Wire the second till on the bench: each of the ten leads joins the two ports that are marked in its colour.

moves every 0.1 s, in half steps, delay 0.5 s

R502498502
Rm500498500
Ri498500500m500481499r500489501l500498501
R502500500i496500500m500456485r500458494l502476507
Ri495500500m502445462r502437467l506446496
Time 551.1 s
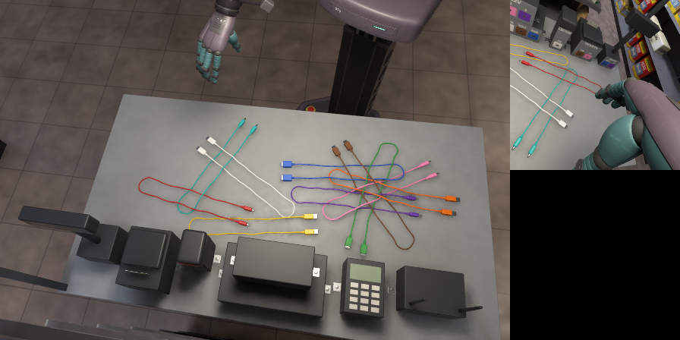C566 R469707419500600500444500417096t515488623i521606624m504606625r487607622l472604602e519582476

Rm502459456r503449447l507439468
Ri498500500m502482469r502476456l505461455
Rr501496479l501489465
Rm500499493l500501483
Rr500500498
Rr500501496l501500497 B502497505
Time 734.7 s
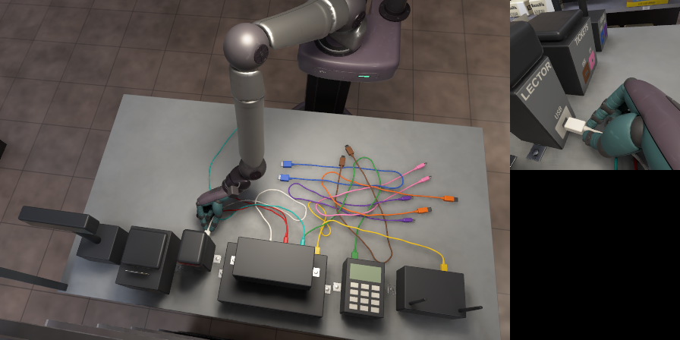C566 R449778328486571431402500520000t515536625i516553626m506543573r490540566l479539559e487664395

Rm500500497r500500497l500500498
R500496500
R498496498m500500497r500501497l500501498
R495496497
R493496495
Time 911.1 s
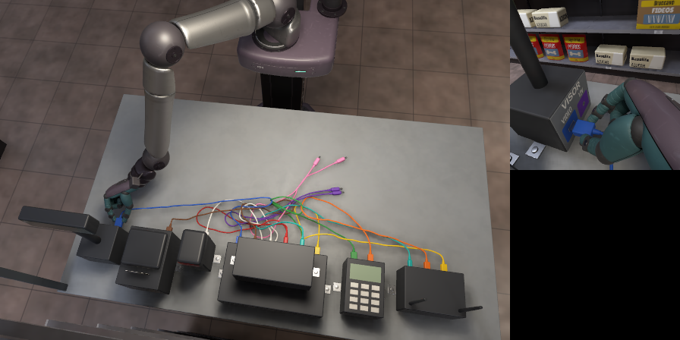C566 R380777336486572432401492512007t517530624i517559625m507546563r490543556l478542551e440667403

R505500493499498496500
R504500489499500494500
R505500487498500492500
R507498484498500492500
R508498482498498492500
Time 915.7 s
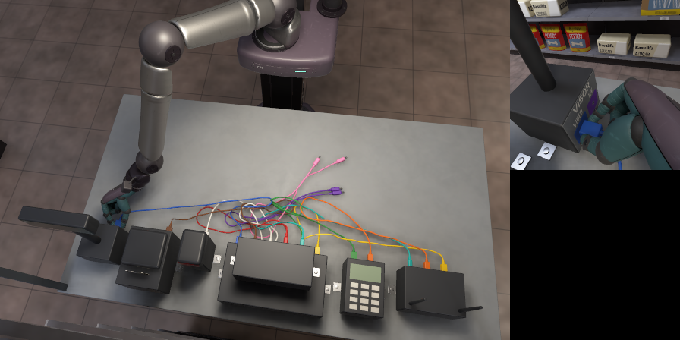C566 R379777331493572431401501511009t517529624i516562626m507546563r490543556l478542551e439667403

R504480518i500499500m500498505r500497504l500500503
R509462533m500498504r500498504l500500502
R526440545500494500500m500499504
R548428551500486500500i500499500
R577428545500476500500r500501502l500500501
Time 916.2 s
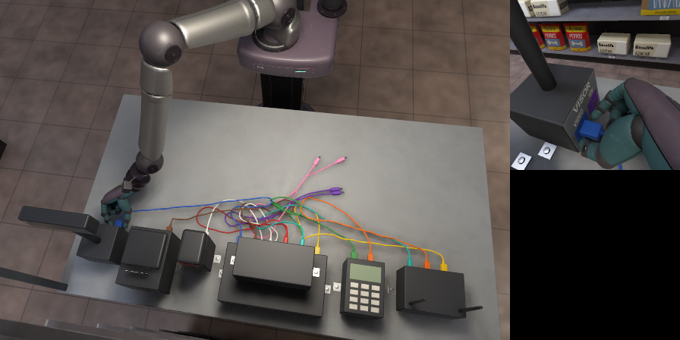C566 R380777331493572431401501511018t516524624i515570625m507545568r490542560l478540555e439667403

R601438533498468500500m500501501
R620456523498462502500
R629474517498460502500l501499501
R632486514498460500500m499501501
R634494514498460500500
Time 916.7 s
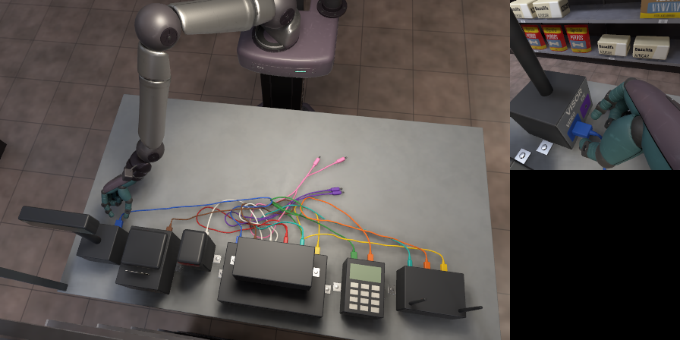C566 R385768339496572431400501507016t516524624i515569625m507542573r490540565l478540558e439654413

R634498516498460500500
R636498515498458500500
R634498516498460500500
R634498514498460500500
R634500514498460500500
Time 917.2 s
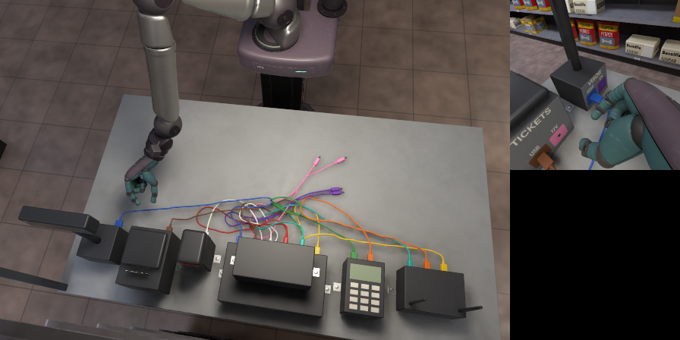C566 R411760344514572432402499480017t516524624i515569625m506543574r490541566l479539560e439645423

R634500514498460500500
R634500516498460500500
R634498514498460500500
R634498514498460498500
R634498514498460498500
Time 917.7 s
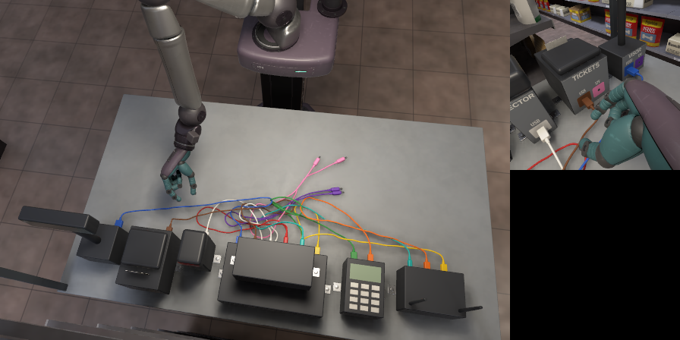C566 R440760347532572438412498452017t516524624i515569625m506544574r490541566l479539560e439644425

R634498514498460498500
R634498514498460500500
R634500514498460500500
R636500515498460500500
R636500513498460500500
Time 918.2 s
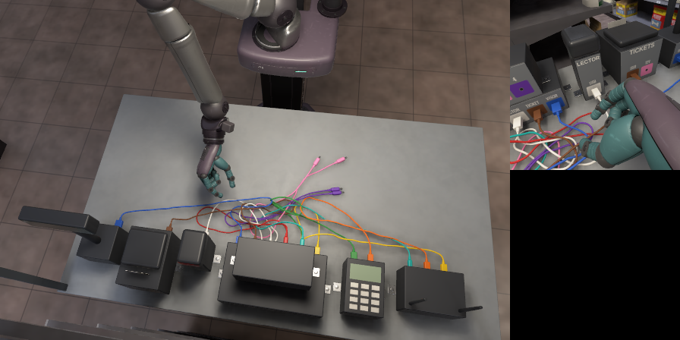C566 R469760351549571449430497429017t516524624i515569625m506544574r490541566l479539560e440645421

R634502514500460500500
R632514512500458500500
R626528514498458498500
R613546510498462498500
R594556508498466498500
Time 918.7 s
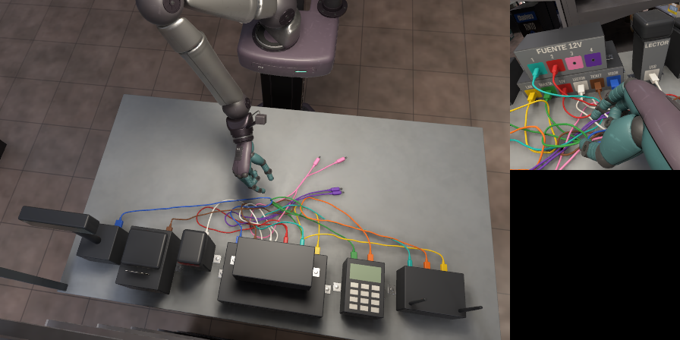C566 R499760354561571465454496412017t516524624i515569625m506544574r490541566l479539560e445648411

R571554507500474500500
R551546507500480500500
R530528506
R513512503498494500500
hold
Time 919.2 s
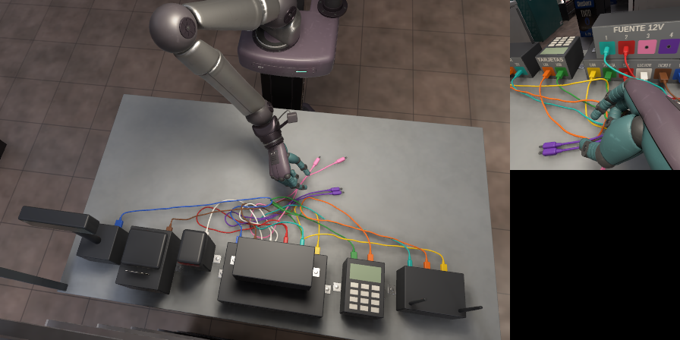C566 R526766358569570484481495402017t516524624i515569625m506544574r490541566l479539560e451658396

hold
hold
R504504501502494500500t500503500i501497500
R510512500504488499500t501513497i502486497m500500498r500500498l500500498
R514518499506480501500t500504499i501495499m501500500r500500499l500500499
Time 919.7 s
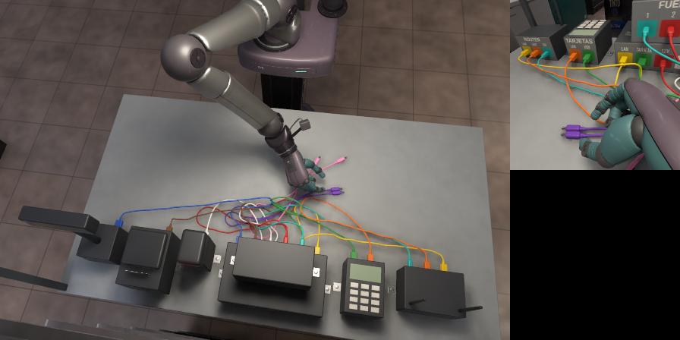C566 R534773359571570491493495400017t516524624i515569625m506544574r490541566l479539560e453666391

R518524498506476501500t501515496i502485495m500500498r500500498l500500498
R516530499506478501500t499495502i499506502m500500501r500500501l500500501
R513538501506482501500i498507502
R507540503
R503534503502494500500
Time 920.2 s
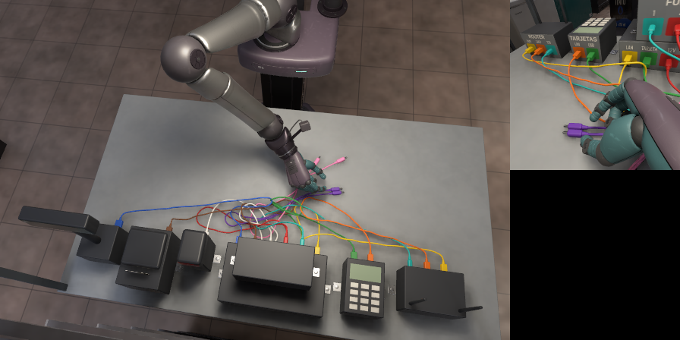C566 R536775359571570497499497400004t516532623i517560624m506544573r490540565l479539558e452667391

R499522515
R493506526
R492490530
R491474526
R491460516
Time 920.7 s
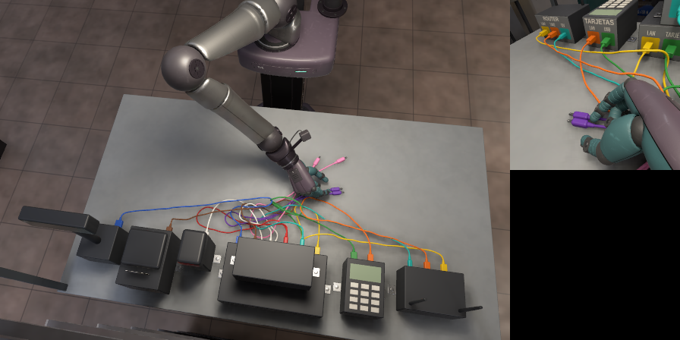C566 R538783359571570508511500401011t515528624i515566625m506544574r490540566l479539559e451674389

R488452509
R484452503
R484458501
R488474503
hold
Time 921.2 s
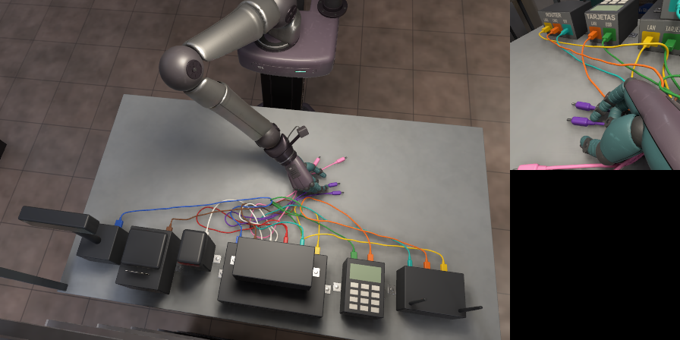C566 R537780364571570508511500401012t515528625i515566625m506544574r490540566l479539559e449672391

hold
R500498502
hold
hold
R515510495496502501500t500504499i500497499
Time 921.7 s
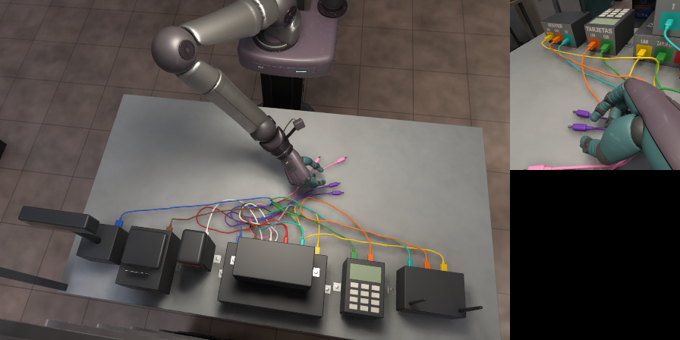C566 R534773364571570508511500401012t515528625i515566625m506544574r490540566l479539559e447664396

R530524489492502500500t500511498i501491498m500500498r500500498l500500499
R542542487492502500500t500505499i501497499m500499500r500500499l501500500
R538550488492502500500t500510498i501492498m500500498r500500498l500500498
R527548494494502499500t499495501i499504501m500500501r500500501l500500501
R514538499i499504502
R506522501
Rm500500501
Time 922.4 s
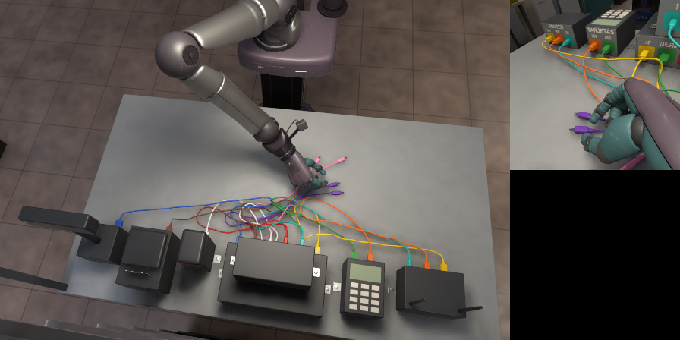C566 R538776362571570506511497401002t515535623i516560624m506544573r490540565l479539559e450668391

R500504502t500498500
hold
Rt499498501
hold
Rt498503501i500494500
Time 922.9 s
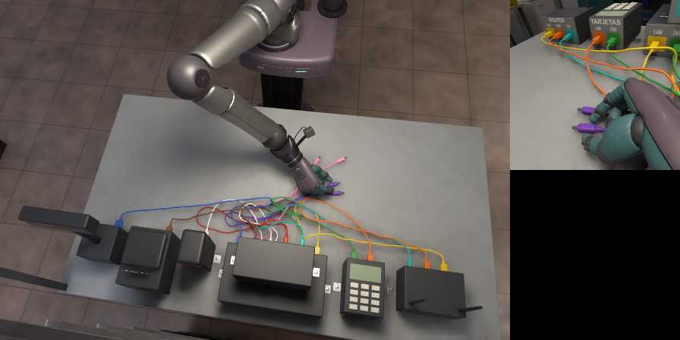C566 R542783361571570503510494401007t515531624i515564626m506543574r490540566l479539560e453677386

Rt498504500
Rt498505500i501493500
Rt498506500i501493500
Rt498505498i501494498
Rt499515495i503484494m500500498r500500498l500500498
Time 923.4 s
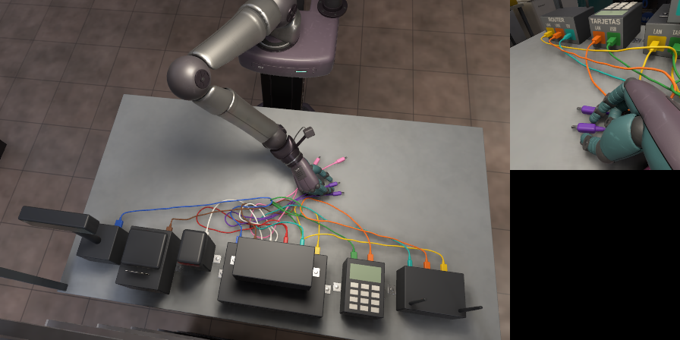C566 R542784361571570503510495401006t517531625i515563626m506543574r490540566l479539560e453677386

Rt500524491i504475490m500500497r500500497l501500497
Rt501527490i505474489m500500497
R500492502m500500497r500500497l501501497
R500480502t500526490m500500497r500500497
R500464502t500522492i504478491m500500497l500500498
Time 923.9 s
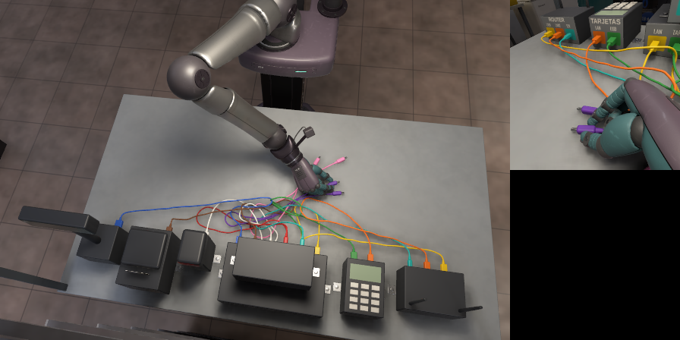C566 R542784361571570503510495401001t517534625i516557626m506544574r490540566l478539559e453677386

R500450502t499516495i503484494m500500497r500500497l500500498
R500446502t499513496i502487495m500500497l500500498
R500450502m500500497r500501497l500501498
R498462502m500500497l500501498
Rm500500497r499501498
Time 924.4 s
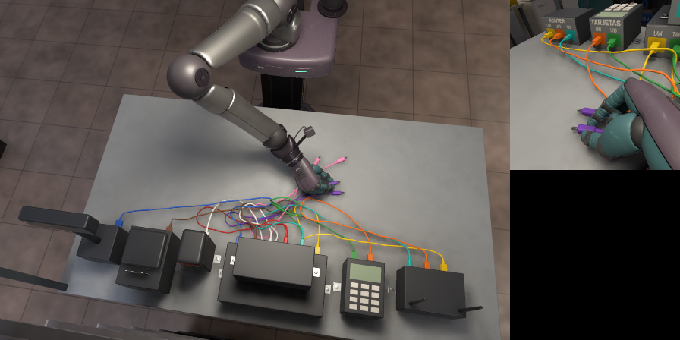C566 R542781361571570503510495401000t517535625i516556626m506544569r490540561l479540555e453675387

hold
Rm500501498r499501499l500501499
R500498502
hold
R504498501r500501499
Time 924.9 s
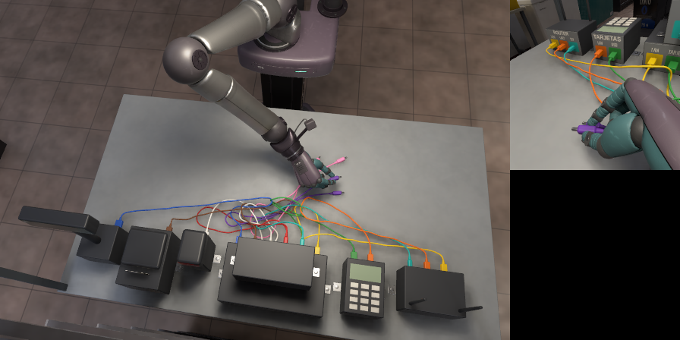C566 R542772361571570503510495401001t516535625i516557626m506544564r490541557l479541552e454665390

R521498502500502500500
R544498503
R568500504500504500500
R584500502
R593500502500504500500
R595498502500504500500
R595498504500504500500
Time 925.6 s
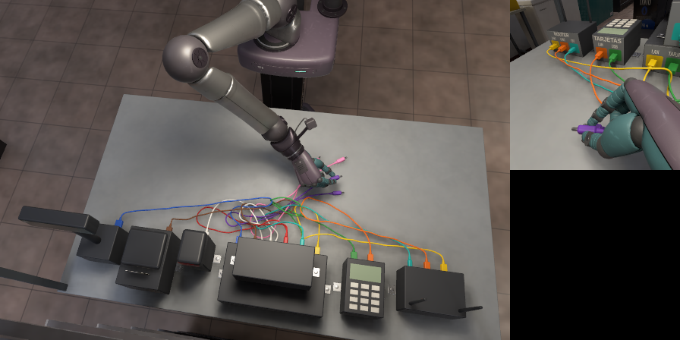C566 R543772361571570503509495401001t516535625i516557626m506545563r490543556l478542551e456665388

R595498504500504500500
R595498504500504500500
R595498502500504500500t501515495i503485495
R595498502498504500500t501514496i502486496
R593498502498504500500i502486495
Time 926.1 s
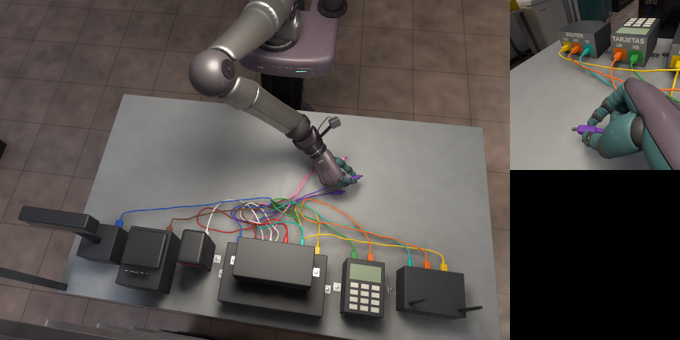C566 R562772361571570501507495400001t515535625i516557626m506545563r490543556l478542551e474667378

R593498504498504500500t501516495i502483494
R589498503500504500500t502518494i504481493
R577498504500504500500t502521493i504479492
R560498501500504500500t503523491i504477490
R535498503t502516495i501484494
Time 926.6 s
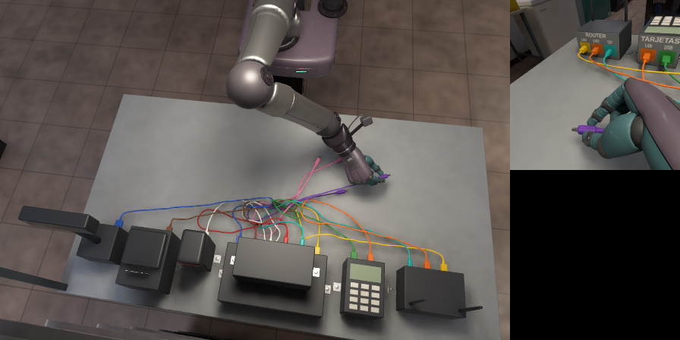C566 R582772361571570499504495400001t515535625i516557627m506545563r490543556l478542551e494669373

R517498502t502513496i503486495
hold
R500498502i501486495
hold
hold
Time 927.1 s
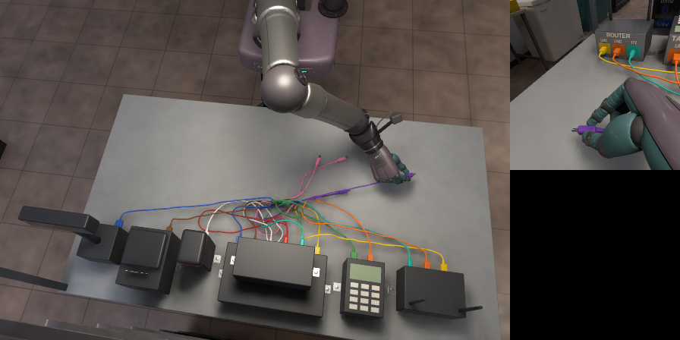C566 R599772362571570497501495400000t515535625i516556626m506545563r490543556l478542551e508671372

hold
R519498504
R542498507
R568498512
R581498513
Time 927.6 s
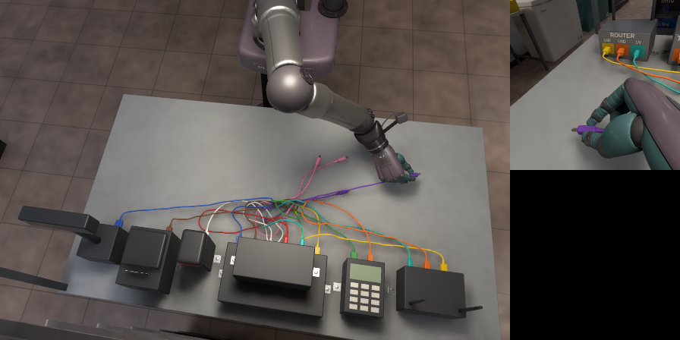C566 R600772362571570497501495400001t516535625i516556627m506545563r490543556l478542551e509671372

R587498514
R589498513
R589498513
R591498513
R591496513
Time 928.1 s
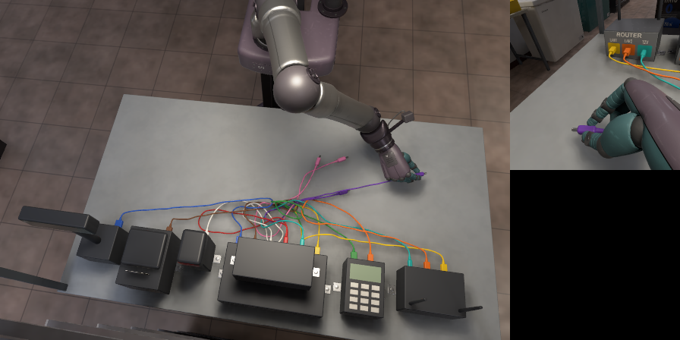C566 R608772363571570497501495400001t516535625i516556627m506545562r490543556l478542551e517673373

R591496515
R589496515e566522522
R589498515e562524523
R587498514
R585496512
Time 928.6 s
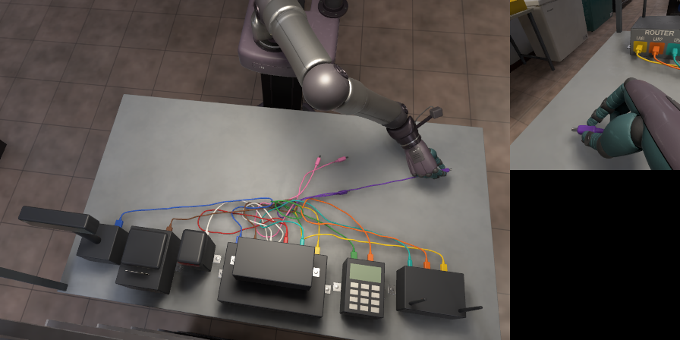C566 R627772365571570497501495400001t516535625i516556627m506545562r490543556l478542551e533676376

R572496511
R557496510
R534496507
hold
R505498503
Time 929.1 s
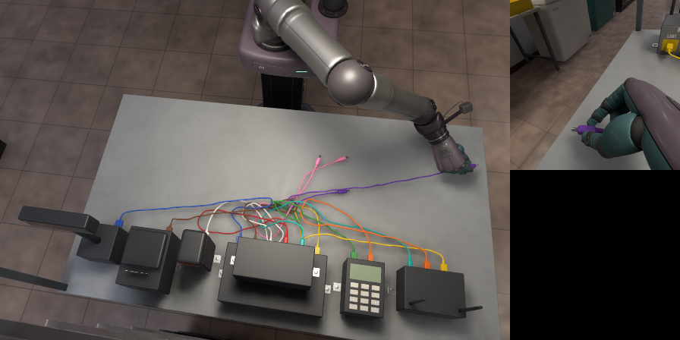C566 R647772368571570497501495400001t516535625i516556627m506545562r490543556l478542551e546680381

hold
hold
hold
hold
hold
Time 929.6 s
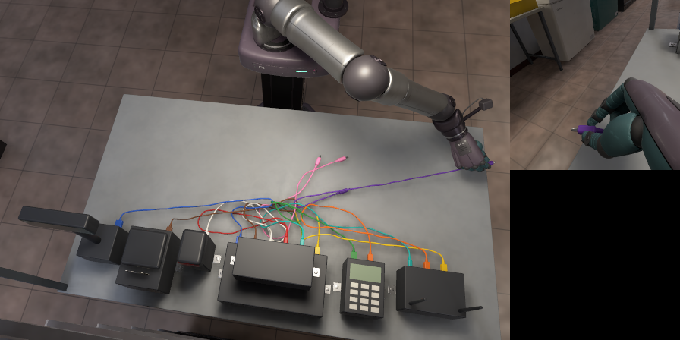C566 R656772370571570497501495400001t516535625i516556627m506545562r490543556l478542551e552682385

hold
hold
hold
R480486500500504500500t502516495i502484494
R459472501500508500500t503519494i503481493
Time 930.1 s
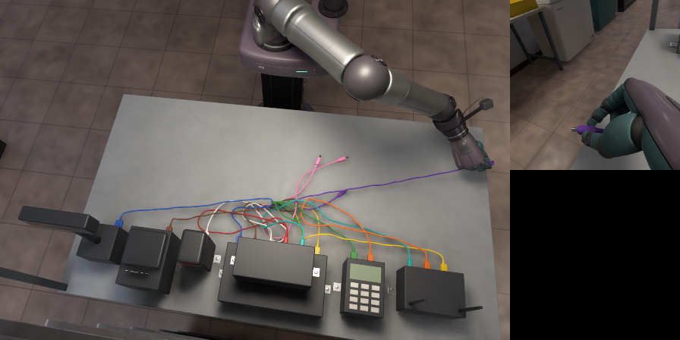C566 R656772370571570497501495400001t516535625i516556627m506545562r490543556l478542551e552682385

R434454498502514500500t503519493i504481492
R418444499502518500500
R401434497502522500500t502523492i503477490
R391426497502524500500t503526489i499473487e432428488
R385422496502524500500t505529488i500470485
R383420497502524500500t506533485i506468484
R383420497502524500500t506536483i507466481
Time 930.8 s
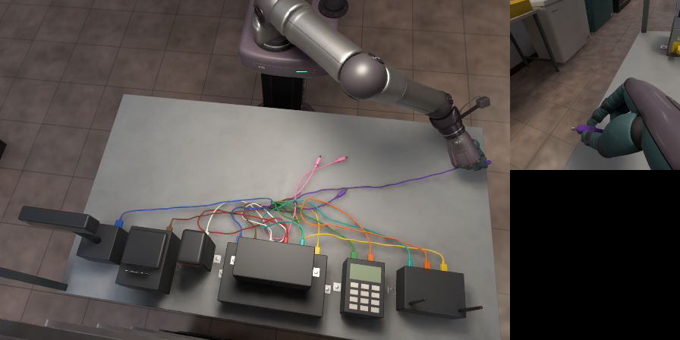C566 R649767369571570494496495400000t517535625i520556627m506545562r490543556l478542551e546675383

R383420497502526500500t506537481i507465479
R383420497504526499500i508465480
R381422497504526499500
R379424498502526500500t502536482e412418539
R377428498502526502500e412422548
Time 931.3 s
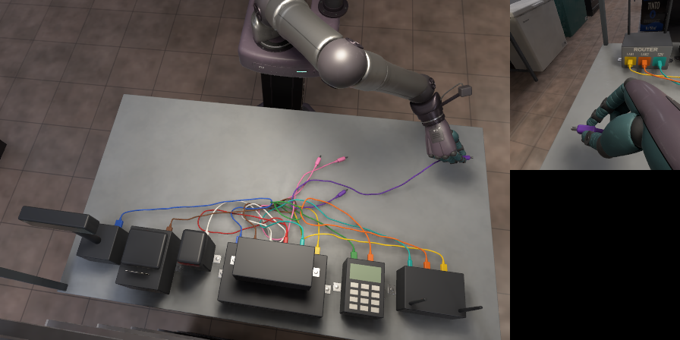C566 R626751367569570483479497402000t516535625i516556626m506545562r490543556l478542551e531658382

R375434499502526502500t498535482
R373440499502526500500
R369448500500526500500
R367454500500528500500
R365458501500528500500t497535482i508464479e427438589
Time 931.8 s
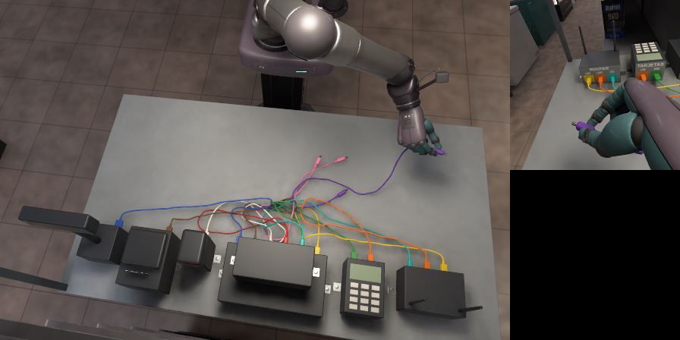C566 R601735365565570471460499408000t522536625i516555626m506545562r490543556l478542551e513640388

R367460500500528500500e432440601
R365460501500526500500t496532485i507467482e440440617
R367460502500526500500t494525490i505474488r500501499l500500499e456438638
R378462502500524502500t493518493i504481492m500501499e478444644
R388466502500522502500e503452647
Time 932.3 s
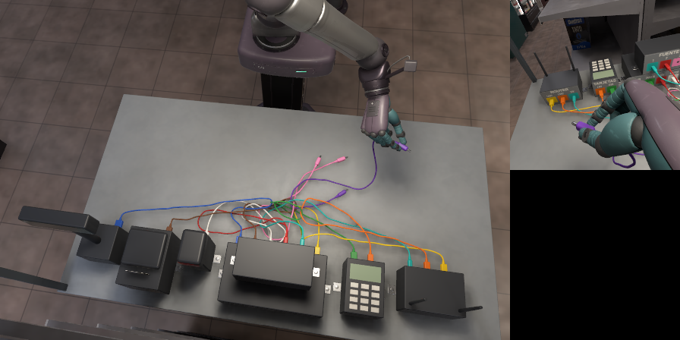C566 R573723364559570460443500418000t522536625i516555626m506545562r490543556l478542551e495624405

R402470501500520500500e536458648
R416478502500516500500t505518494m500500501l500500501e555468629
R429484503500514502500t510516495e518486582
R437488501500514502500t513516495e460504533
R438486499500514500500e413518505
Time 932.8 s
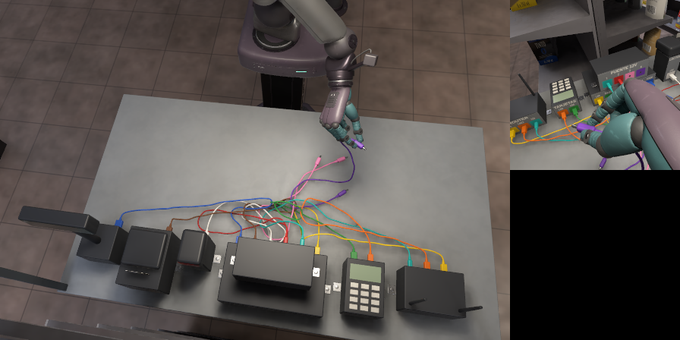C566 R545715363550570449429500430000t514535625i519556627m506545562r490543555l478542550e486612433

R418486497500516500500t513517495i498482492l501500500
R393488499500520500500
R373500499500524500500t512518494
R367512500498526500500t508521493i503483494
R396516500498520500500
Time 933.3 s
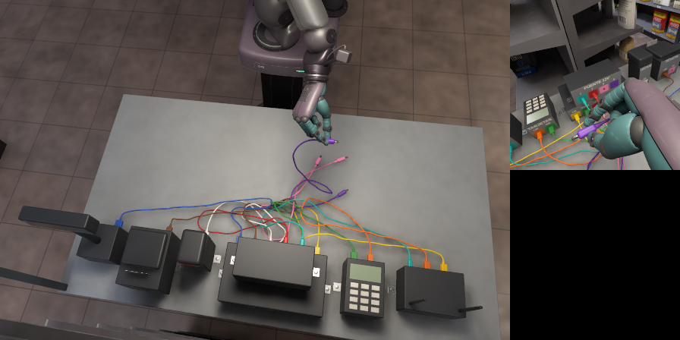C566 R529711363543571444421500439000t509537624i522554626m506546563r490543555l477542551e484609449

R441512501t501523492i504480492
Rt500523491i505476489
R496500501500502500500t499518494i504480492
hold
Rt498518494
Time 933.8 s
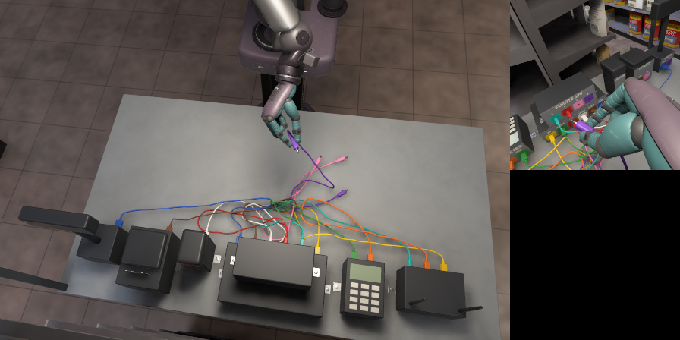C566 R505711361534571438413500451001t520535625i516556626m506546563r490543555l478542551e466616454

R494500501500502500500t501519493i499479491
R459512501500508500500
R418524499500516500500t508518493
R385536498500522500500t506520493i503482493
R371540497500524500500
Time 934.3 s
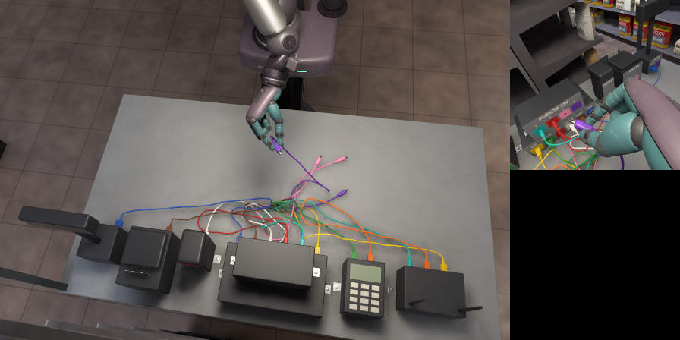C566 R500712361532571437411500454000t517536625i522556627m506546563r490543555l478542551e465616454

R367540498500524500500t501523492i504478491
R367540500500524500500t501526489i505475488
R369540500500526500500t501529487i506471486e436546508
R369542500500526500500t502532485i506468483e436550506
R371544497500526502500t502535483i507465481e437552503
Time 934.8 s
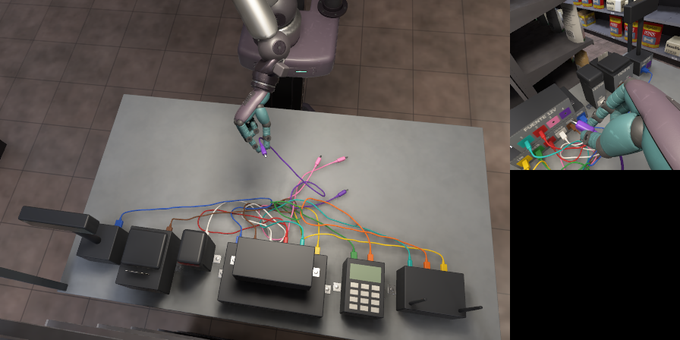C566 R486716360527571434407500463001t519535625i516556626m506546563r490543555l478542551e459619454

R370546495500524502500t502536482i508464479e441554501
R372552495500524500500e440560499
R374556495500524500500t501533484i507467482e442564496
R377562492498522500500t502536482i508464479
R381564491498522500500t501536482
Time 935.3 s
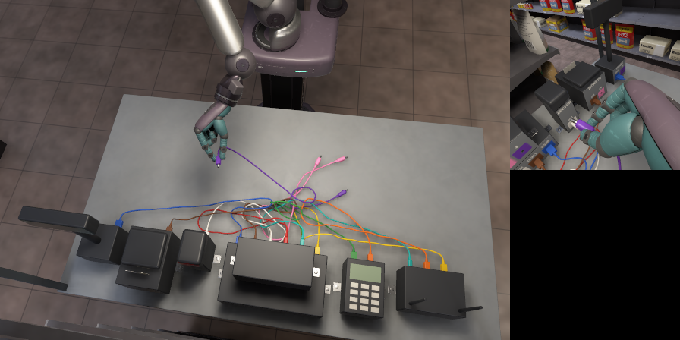C566 R457725359515570431402501480000t519536625i516556626m506546563r490543555l478542551e445629456

R381566491498520500500
R383566491498520502500e454572485
R381566491498520502500e456574485
R381568489498522500500e461574480
R381568489500522500500e465574479
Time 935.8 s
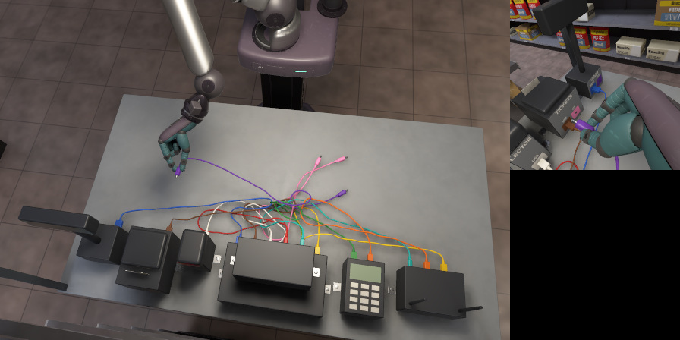C566 R429737357503570429400501496000t519536625i516556626m506546563r490543555l478542551e433643455

R383568489500520500500
R383566491498520500500
R385566488498520500500
R393570480498518500500t500536482
R405572469498516502500
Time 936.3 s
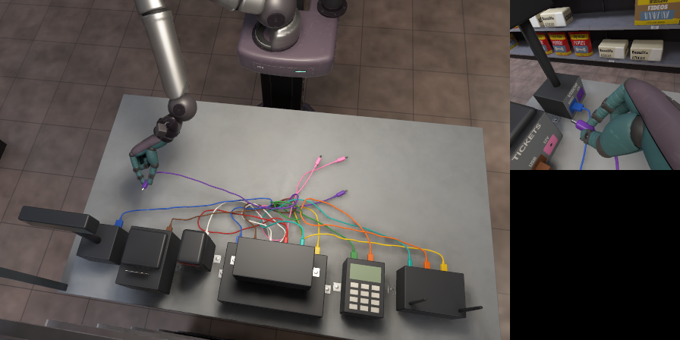C566 R403751354492569428401501512000t519536625i516556626m506546563r490543555l478542551e423659452

R430570460498512502500e491582447
R453560455500508502500e496572446
R474544456500506500500e500558455
R488528462e504538460
R494514475t502533484i507465481
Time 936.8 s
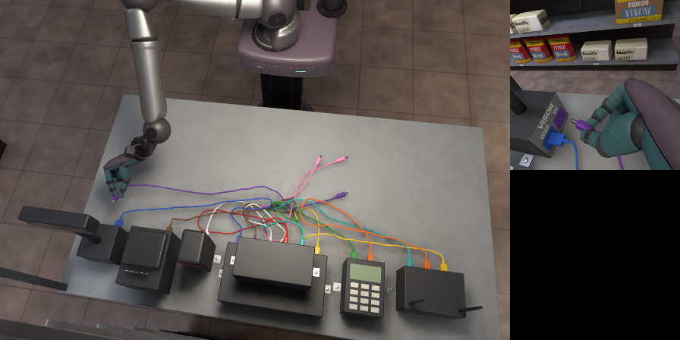C566 R378766350482569429403501525000t518536625i516556626m506546563r490543555l478542551e419675444

R499506488t501526490i505472487m500500499
Rt501517494i504480492
hold
Rt503518494
hold
